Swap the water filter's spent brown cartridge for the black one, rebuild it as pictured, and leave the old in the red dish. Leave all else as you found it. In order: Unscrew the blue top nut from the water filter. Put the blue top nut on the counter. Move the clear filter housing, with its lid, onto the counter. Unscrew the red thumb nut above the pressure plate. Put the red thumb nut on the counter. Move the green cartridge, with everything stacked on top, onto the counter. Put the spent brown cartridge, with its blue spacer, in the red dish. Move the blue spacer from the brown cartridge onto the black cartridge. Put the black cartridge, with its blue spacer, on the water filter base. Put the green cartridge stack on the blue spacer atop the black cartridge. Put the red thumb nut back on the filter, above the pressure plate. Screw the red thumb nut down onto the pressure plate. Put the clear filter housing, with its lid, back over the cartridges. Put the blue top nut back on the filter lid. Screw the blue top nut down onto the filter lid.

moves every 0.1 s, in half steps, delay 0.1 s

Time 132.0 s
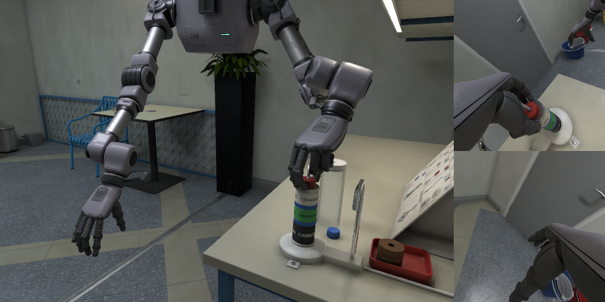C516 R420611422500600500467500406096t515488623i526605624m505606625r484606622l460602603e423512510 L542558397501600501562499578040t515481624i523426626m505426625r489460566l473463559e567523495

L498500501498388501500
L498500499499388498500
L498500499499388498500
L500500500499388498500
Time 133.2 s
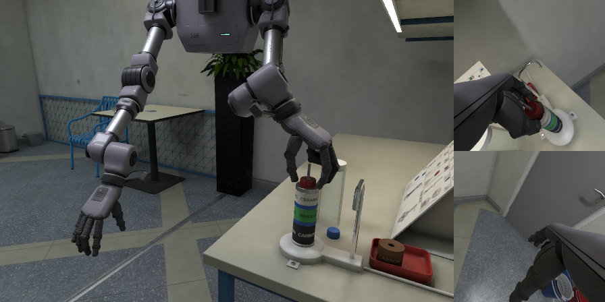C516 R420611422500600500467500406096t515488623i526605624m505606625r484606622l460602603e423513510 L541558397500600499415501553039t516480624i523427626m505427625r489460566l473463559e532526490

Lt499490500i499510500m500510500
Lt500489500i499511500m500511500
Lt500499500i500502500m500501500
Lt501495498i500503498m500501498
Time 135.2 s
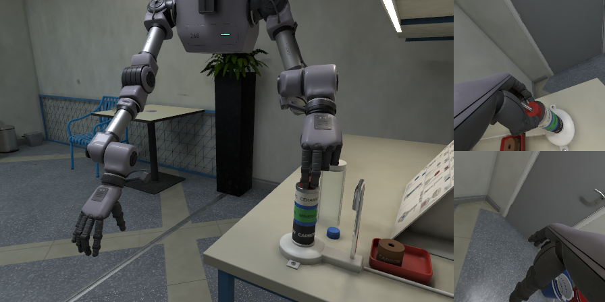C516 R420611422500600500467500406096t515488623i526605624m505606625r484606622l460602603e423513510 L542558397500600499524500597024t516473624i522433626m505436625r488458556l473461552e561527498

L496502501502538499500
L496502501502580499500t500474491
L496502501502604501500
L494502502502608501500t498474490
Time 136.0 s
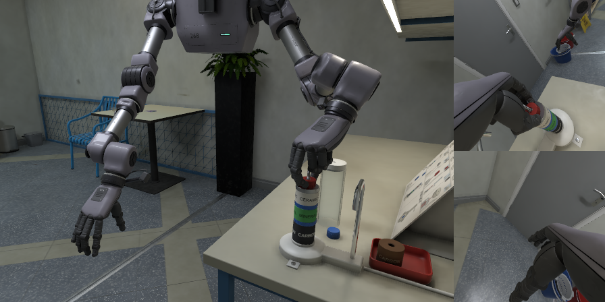C516 R420611422500600500467500406096t515488623i526605624m505606625r484606622l460602603e423513510 L541558397500600499587500549021t520472624i522435625m505436625r488457556l472460551e570517486

hold
hold
Lt495478492i499511496m500509496
L499500498t498490498i500505499m500504499
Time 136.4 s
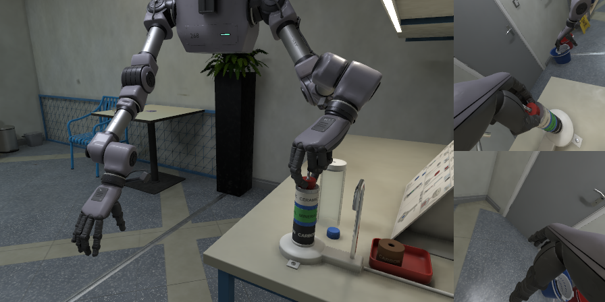C516 R420611422500600500467500406096t515488623i526605624m505606625r484606622l460602603e423513510 L541558397500600500588500548022t517472624i522435625m505435625r488457556l472460551e570517486

Lt501500500i500499500m500501500
Lt501500500m500499500
Lt500500499i500499500
Lt499500500i500499500m500499500
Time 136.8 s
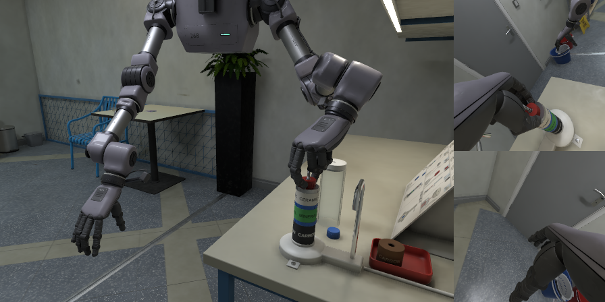C516 R420611422500600500467500406096t515488623i526605624m505606625r484606622l460602603e423513510 L541558397500600500588500548026t519475624i522434626m505434625r488457556l472460551e570517486

Lt499501500i500497500m500498500
Lt499505500i501494500m500493500r500501502l500501502
Lt497509500i501491500m500490500r500501505l500501504
Lt497512500i501490500m500488500r500503506l500501504
Lt497511500i501489500m500489500r500502506l500501505
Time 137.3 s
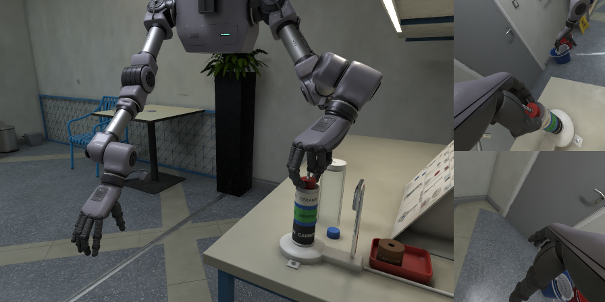C516 R420611422500600500467500406096t515488623i526605624m505606625r484606622l460602603e423513510 L541558397500600500588500548039t517481624i523426626m505426625r488458559l473461554e570517486

Lt499510500i501489500m500489500r500501505l500501504
Lt499510500i501489500m500489500r500500504l500501504
Lt500509500i501491500m500491500
hold
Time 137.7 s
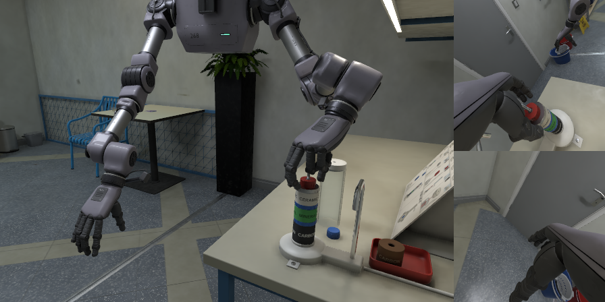C516 R420611422500600500467500406096t515488623i526605624m505606625r484606622l460602603e423513510 L541558397500600500588500548063t515492624i524415626m505414625r489460565l473462558e570517486

hold
hold
hold
L500498500
L500478500504486501500
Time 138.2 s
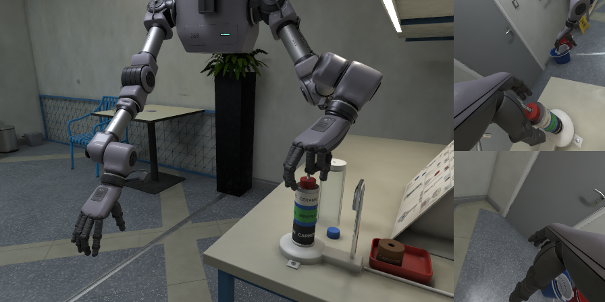C516 R420611422500600500467500406096t515488623i526605624m505606625r484606622l460602603e423513510 L541558397500600500588500548074t515498624i524409626m505409625r489460566l473462559e570517486

L502454501510468506500
L510438506513452511500
L516432514515440515500
L524442526515434517500
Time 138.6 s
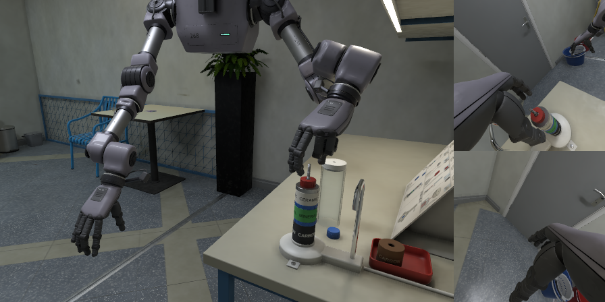C516 R420611422500600500467500406096t515488623i526605624m505606625r484606622l460602603e422512510 L543546399491599507567500574074t515498624i524409626m505409625r489460566l473462559e578515490

L531460535514434519500
L537480544510434520500
L539496549508434521500
L537510550505434524500
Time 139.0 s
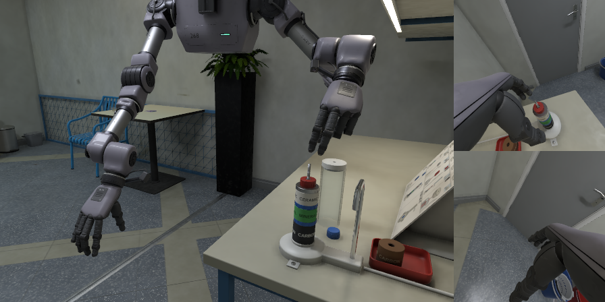C516 R420611422500600500467500406096t515488623i526605624m505606625r484606622l460602603e422512510 L549540406476597507529500596074t515498624i525409626m505409625r489460566l473462559e592511500

L534518548501434525500
L534522548499434525500
L533524549496434524500
L530526548494434523500
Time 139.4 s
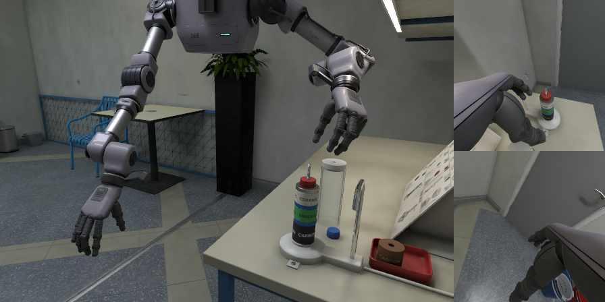C516 R420611422500600500467500406096t515488623i526605624m505606625r484606622l460602603e422512510 L557544418458590488474501596074t515498624i525409626m505409625r489460566l473462559e612497519

L531528550492434523500
L534528553488432522500
L536530554485432519500
L535530559484432517500
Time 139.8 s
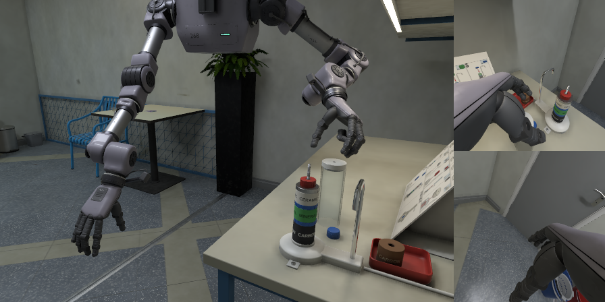C516 R420611422500600500467500406096t515488623i526605624m505606625r484606622l460602603e422512510 L564549428458581459431501572074t515498624i525409626m505409625r489460566l473462559e608503536

L536528562483434515500
L537520558484442511500
L533514549487454506500
L521508531490472503500
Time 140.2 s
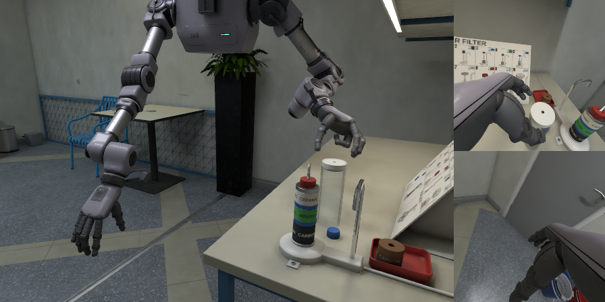C516 R420611422500600500467500406096t515488623i526605624m505606625r484606622l460602603e423512510 L572553439474572435407500537074t515498624i525409626m505409625r489460566l473462559e596513553

L508504512
L502500501500498500500
hold
L499502498
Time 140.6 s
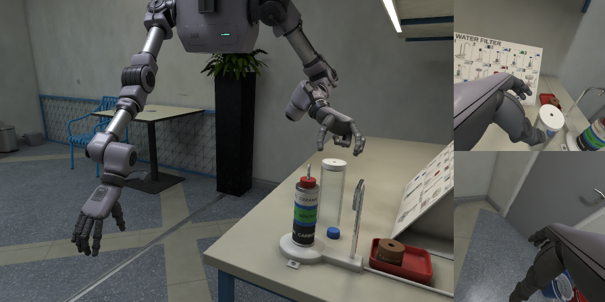C516 R420611422500600500467500406096t515488623i526605624m505606625r484606622l460602603e423513510 L573553441477571433406501533074t515498624i525409626m505409625r489460566l473462559e595514555

L500516492501506502500
L497534482501514502500
L496550472501526502500
L493564467500536500500
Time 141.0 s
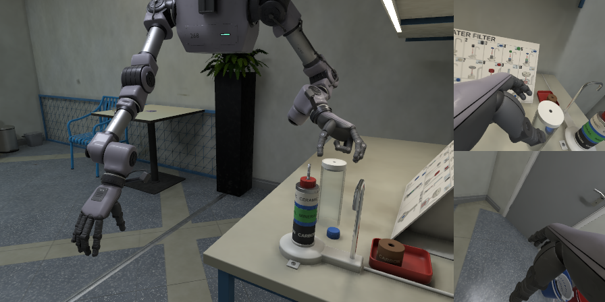C516 R420611422500600500467500406096t515488623i526605624m505606625r484606622l460602603e423513510 L572559438471570435408500540074t515498624i525409626m505409625r489460566l473462559e595514554

L490562465500536500500
L484552467502532499500
L482540472500520500500
L484528480500510500500t500498500m500501500
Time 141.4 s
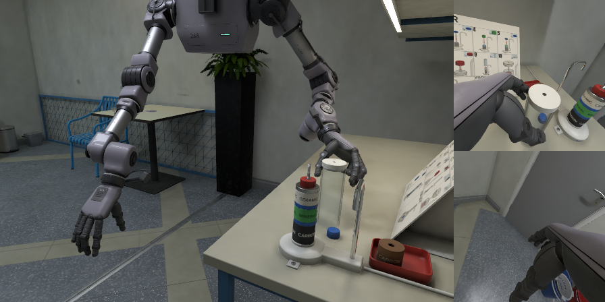C516 R420611422500600500467500406096t515488623i526605624m505606625r484606622l460602603e423513510 L568572430456571444421500562074t515498624i525409626m505409625r489460566l473462559e592518548

L488518489t500495500i500503500m500505500
Lt500492500i499507500m500508500
Lt500490500i499510500m500511500
Lt500489500i499511500m500511500
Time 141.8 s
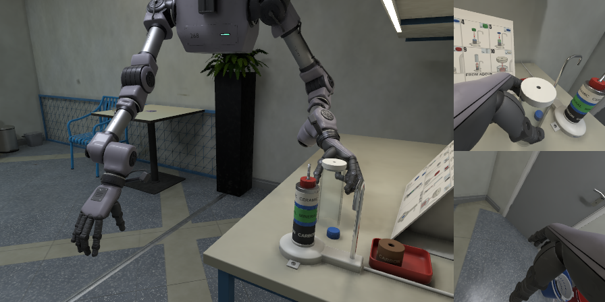C516 R420611422500600500467500406096t515488623i526605624m505606625r484606622l460602603e423513510 L567574429455571445423500563060t515491624i524415626m505416625r489460566l473462559e589520547

Lt500489500i499511500m500511500
Lt500498500i500499500m500501500
Lt501489499i500502499m500503499r500500498l500500498
Lt501479497i500505499m500506498r500500497
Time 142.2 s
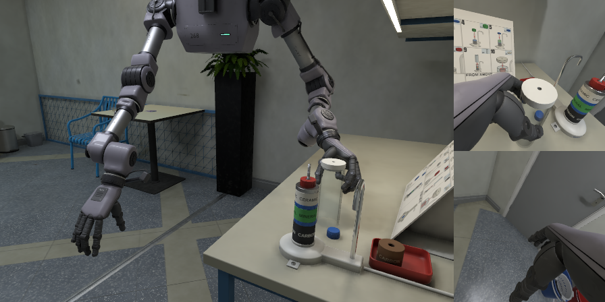C516 R420611422500600500467500406096t515488623i526605624m505606625r484606622l460602603e423513510 L567574429455571446423500563055t515489625i524419626m505419626r489460566l473462559e590520547

Lt501477497i499509499m500510498l500500497
Lt501477496i499512499m500513497r500500497
Lr500500497l500500498
Ll500500498
Lr500500497l500500498
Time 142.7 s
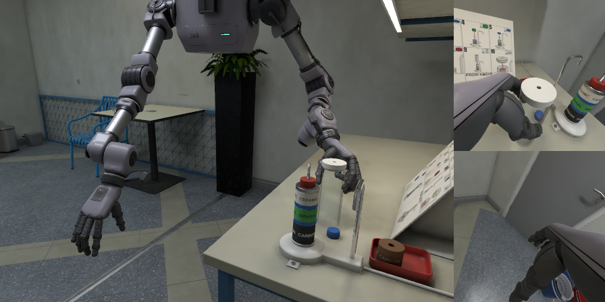C516 R420611422500600500467500406096t515488623i526605624m505606625r484606622l460602603e423513510 L567574429455571446422500563053t515487624i524419625m505419625r489460561l473462555e590520547

hold
L500498500r500499497l500499498
L499478498
L496452493
L491424484500498500500t503477496r500499499l500499498
